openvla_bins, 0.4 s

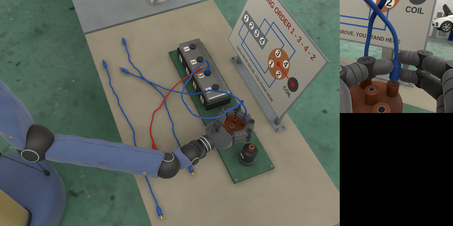R 282 13 1283, 82 -50 28, 57 66 -48, 6, tips 0 -16 157, 15 11 160, -15 14 160. Base. Camera 1251, -1 -52 -85

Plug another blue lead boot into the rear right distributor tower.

128 131 131 128 128 128 0 128 128 128 128 128 128 128 128 128 128 128 128
